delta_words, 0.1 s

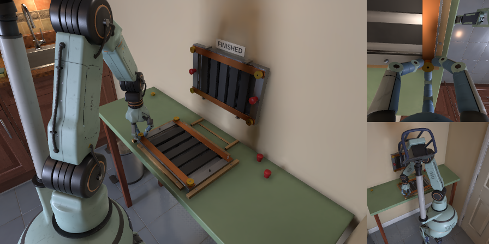R -194 631 771, 0 100 0, -98 0 -21, 20, tips 0 -18 146, 17 8 146, -15 10 146. Base. Camera 677, -1 59 80, 100 2 0

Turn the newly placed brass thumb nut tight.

R up 1 cw 30 close 15t500512495i483493491m515489491 B500500500
